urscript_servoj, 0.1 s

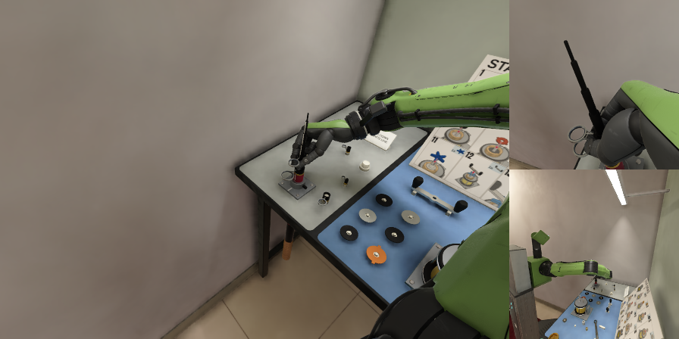R joints -30 109 93 50 137, 453 -340 92, -23 73 -64, 95 30 0, 0, tips 15 43 123, 16 54 125, 7 45 63, -10 43 56. Torso joints 526. Base. Head -27 44. Camera 124 -62 486, 64 -32 -70, -46 -89 -2
servoj([-0.5203, 1.9052, 1.6239, 0.8730, 2.3903])
rq_move(255)
set_thumb([0.015, 0.043, 0.123])
set_index([0.016, 0.054, 0.125])
set_middle([0.007, 0.045, 0.063])
set_ring([-0.010, 0.043, 0.056])
set_torso([0.526])
set_base([0.000, 0.000, 0.0000])
set_head([-0.4788, 0.7662])

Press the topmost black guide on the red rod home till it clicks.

servoj([-0.5126, 1.8599, 1.6306, 0.8544, 2.4310])
set_thumb([0.018, 0.056, 0.117])
set_index([0.019, 0.040, 0.119])
set_middle([0.006, 0.045, 0.063])
set_ring([-0.010, 0.042, 0.056])
set_base([0.000, 0.000, 0.0005])
